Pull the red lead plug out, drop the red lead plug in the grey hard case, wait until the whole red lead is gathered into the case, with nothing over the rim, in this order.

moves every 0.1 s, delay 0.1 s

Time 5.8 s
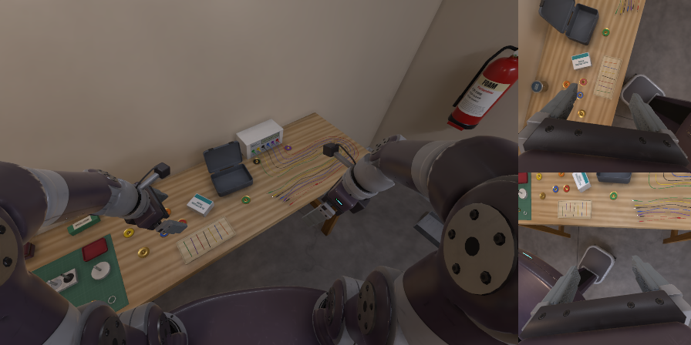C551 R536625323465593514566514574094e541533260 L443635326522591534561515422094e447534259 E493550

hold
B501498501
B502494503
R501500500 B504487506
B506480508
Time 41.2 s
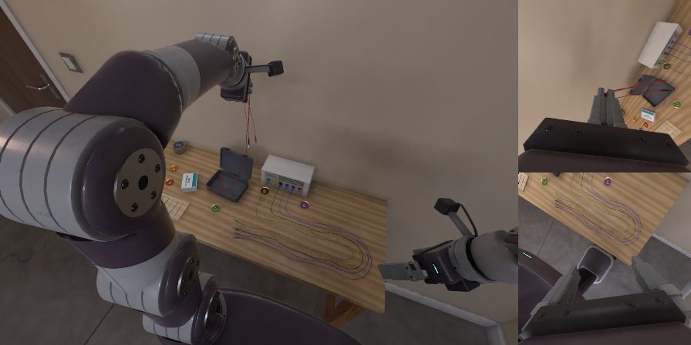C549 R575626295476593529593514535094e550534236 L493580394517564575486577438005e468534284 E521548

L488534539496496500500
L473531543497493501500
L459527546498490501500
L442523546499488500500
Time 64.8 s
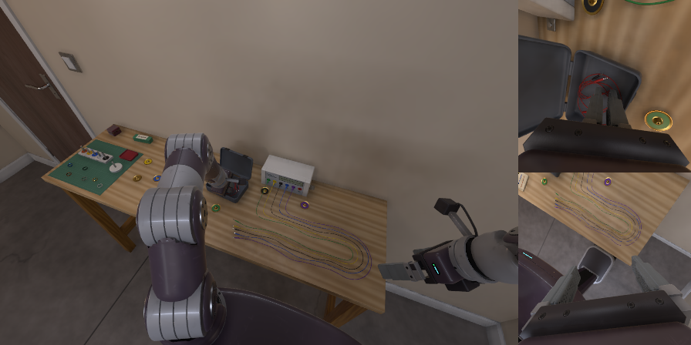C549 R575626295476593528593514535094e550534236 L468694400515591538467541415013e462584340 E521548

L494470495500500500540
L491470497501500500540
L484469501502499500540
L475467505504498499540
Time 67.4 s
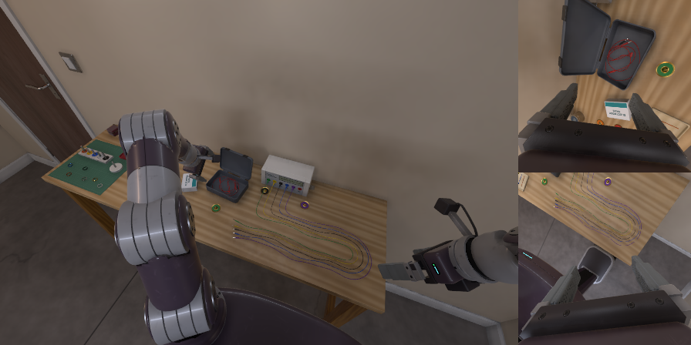C549 R575626295476593529593514535094e550534236 L449666404516586548471550419094e452566330 E521548

hold
hold
hold
hold
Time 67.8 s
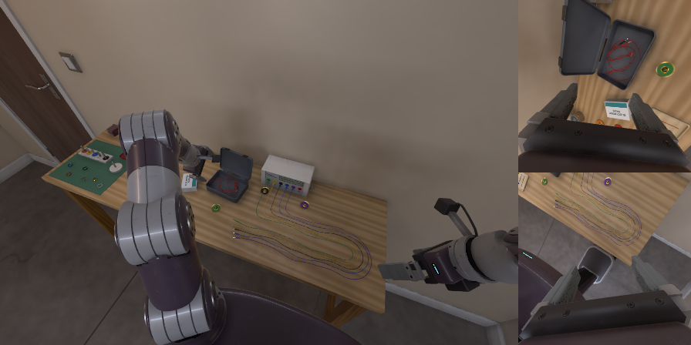C549 R575626295476593529593514535094e550534236 L449666404516586548471550419094e452566330 E521548

done
